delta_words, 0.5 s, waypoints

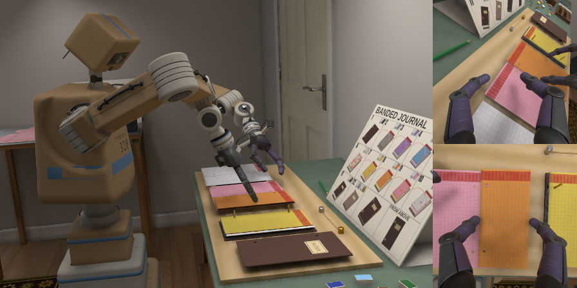R 68 409 1211, 42 91 4, 11 0 -99, 90, tips 0 -54 146, 0 53 147. L 145 391 1346, 29 61 -73, -74 -34 -58, 55, tips 0 36 146, 0 -35 146. Base. Camera 465, -1 22 98, 100 6 0

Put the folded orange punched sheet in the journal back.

R right 1 down 14 near 1 tipaway 0 close 4t500506500i500495500 L right 0 close 1t500500500i500500500 B500500500
